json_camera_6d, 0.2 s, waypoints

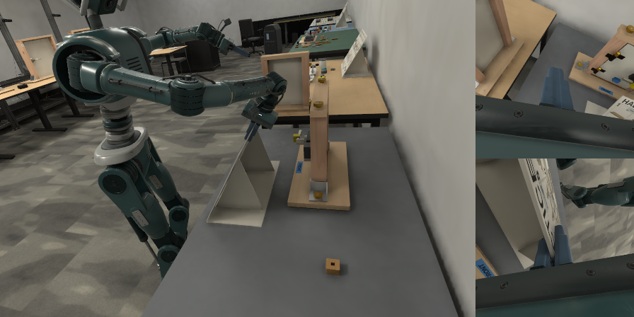R 40 -76 997, -36 74 57, -89 -45 2, 3. L 37 -476 1292, 90 41 18, -4 48 -88, 0. Base. Camera 1378, -14 -87 -48
{"right": {"position": [0.040, -0.076, 0.997], "rotation": [-0.269, 0.502, -0.822, -0.893, -0.449, 0.018], "gripper": 0.003}, "left": {"position": [0.037, -0.476, 1.292], "rotation": [0.444, -0.777, -0.447, -0.041, 0.480, -0.876], "gripper": 0.000}, "base": [0.000, 0.000, 0.000]}

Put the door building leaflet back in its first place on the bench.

{"right": {"position": [0.039, -0.072, 0.998], "rotation": [-0.270, 0.495, -0.826, -0.889, -0.458, 0.016], "gripper": 0.043}, "left": {"position": [0.038, -0.476, 1.293], "rotation": [0.445, -0.776, -0.447, -0.041, 0.481, -0.876], "gripper": 0.000}, "base": [0.000, 0.000, 0.000]}
